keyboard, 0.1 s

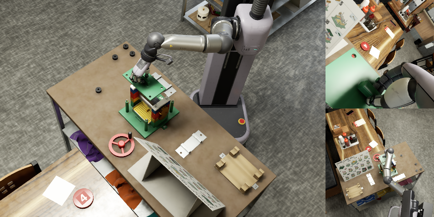R -3 1339 1010, 12 99 10, -75 16 -64, 8, tips 10 23 106, 17 43 101, 5 45 100, -11 68 102. Base. Camera 1646, 5 84 54, 100 -6 0

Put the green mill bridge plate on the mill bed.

> d6 f18 w5 x8
